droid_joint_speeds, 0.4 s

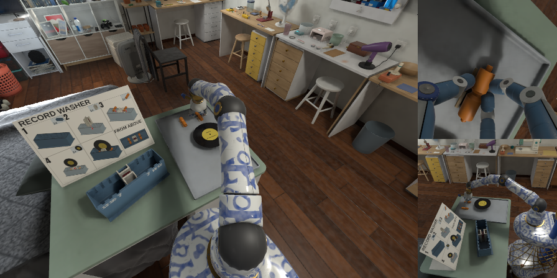R joints 31 65 31 54 -43 48 92, 736 -228 28, 33 -18 -93, 0 -98 19, 17, tips 0 -26 147, 9 6 146, -10 6 147. Torso joints 533. Base. Camera 9 113 705, 58 -32 -75, -49 -87 0

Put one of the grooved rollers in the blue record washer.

[0.01, -0.03, 0.00, 0.02, 0.01, 0.01, 0.00, 1.00, 0.000, 0.016, -0.005, -0.012, -0.012, -0.007, 0.011, -0.011, -0.009, 0.000, 0.000, 0.000, 0.000]
